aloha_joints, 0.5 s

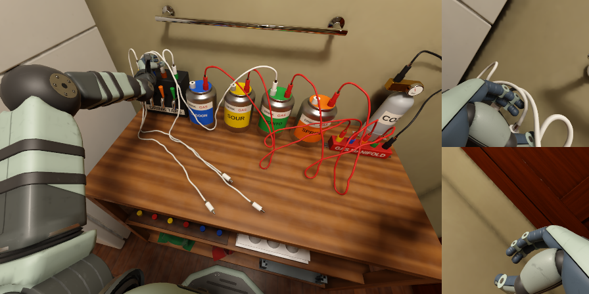R joints 144 21 -23 116 50 72 135, 496 -557 300, 98 -14 15, -16 -98 9, 26, tips 12 20 104, 20 59 105, 5 58 105, -8 34 55. L joints 125 27 8 72 2 36 67, 757 406 261, 95 -31 -7, -31 -95 0, 32, tips 12 -14 104, 20 -59 105, 5 -59 105, -8 -34 56. Torso joints 594. Base. Head 13 50. Camera 130 17 583, 62 15 -77, 23 -97 0
[2.182, 0.476, 0.132, 1.257, 0.028, 0.624, 1.168, 0.40, 0.012, -0.014, 0.104, 0.020, -0.059, 0.105, 0.005, -0.059, 0.105, -0.008, -0.034, 0.056, 2.520, 0.375, -0.408, 2.030, 0.879, 1.255, 2.360, 0.32, 0.012, 0.020, 0.104, 0.020, 0.059, 0.105, 0.005, 0.058, 0.105, -0.008, 0.034, 0.055, 0.594, 0.000, 0.000, 0.000, 0.230, 0.872]

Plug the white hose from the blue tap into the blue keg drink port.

[2.332, 0.559, -0.003, 1.520, -0.098, 0.749, 1.084, 0.34, 0.013, -0.019, 0.104, 0.020, -0.059, 0.105, 0.005, -0.059, 0.105, -0.008, -0.034, 0.056, 2.519, 0.376, -0.407, 2.029, 0.880, 1.256, 2.359, 0.32, 0.012, 0.020, 0.104, 0.020, 0.059, 0.105, 0.005, 0.058, 0.105, -0.008, 0.034, 0.055, 0.594, 0.000, 0.000, -0.001, 0.227, 0.872]
